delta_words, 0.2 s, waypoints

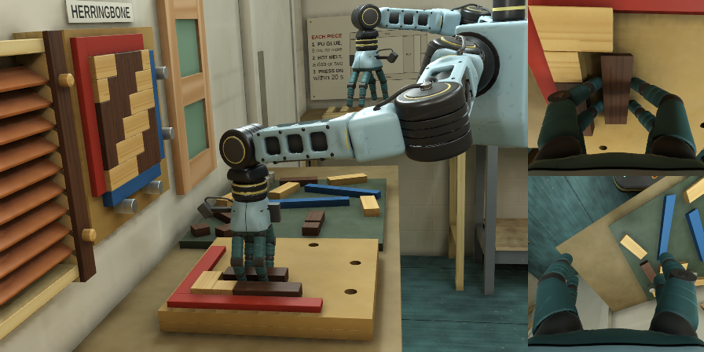R 275 214 1661, 0 100 0, -65 0 -76, 112, tips 19 -66 131, 19 66 131, -19 66 131, -19 -66 131. L -41 406 954, 0 100 0, 20 0 98, 32, tips 18 25 131, 19 -24 131, -19 -24 131, -19 24 131. Base. Camera 462, -2 24 97, 100 7 0

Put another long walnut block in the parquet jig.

R right 1 away 1 tipaway 0 L up 5 near 1 tipnear 8 tipleft 2 open 6t500503500i500497500m500497500r500503500 B500500500
